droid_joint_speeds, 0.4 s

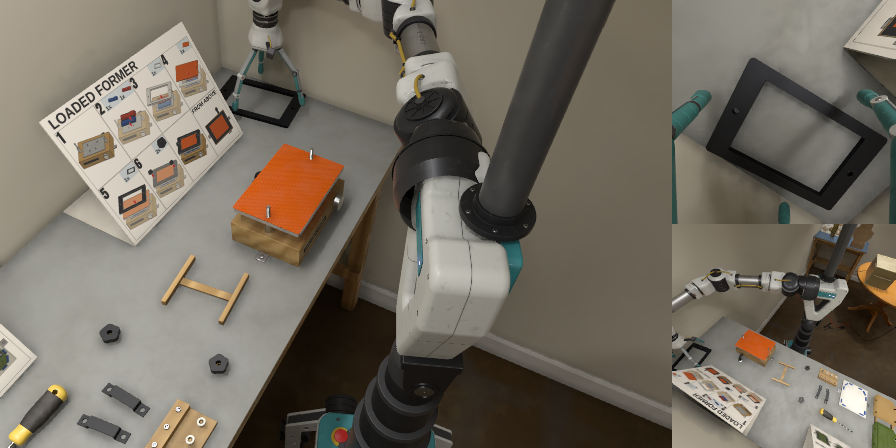R joints 57 89 -67 56 -84 79 159, 380 -762 46, 0 0 -100, 98 -22 0, 175, tips 0 -100 198, 87 50 198, -87 50 198. Torso joints 350. Base. Camera 186 442 930, -2 -66 -75, -99 -7 9

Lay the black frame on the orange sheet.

[0.00, 0.00, 0.00, -0.01, 0.00, 0.00, 0.01, 0.00, 0.000, 0.000, 0.000, 0.000, 0.000, 0.000, 0.000, 0.000, 0.000, 0.000, 0.000, 0.000, 0.000]
